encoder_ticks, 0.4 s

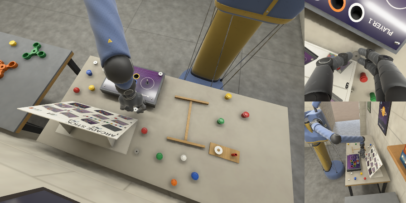R joints 91 48 -115 94 -66 -1 17, 772 -381 57, 0 0 -100, -48 88 0, 13, tips 0 -18 176, 15 17 177, -15 17 177. Torso joints 819. Base. Camera 971 -183 765, -36 -17 -92, -40 92 -1
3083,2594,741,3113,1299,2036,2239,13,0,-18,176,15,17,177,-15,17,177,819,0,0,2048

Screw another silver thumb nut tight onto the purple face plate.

3154,2597,698,3164,1291,2064,1969,0,0,-13,173,15,11,176,-15,13,176,816,0,0,2048
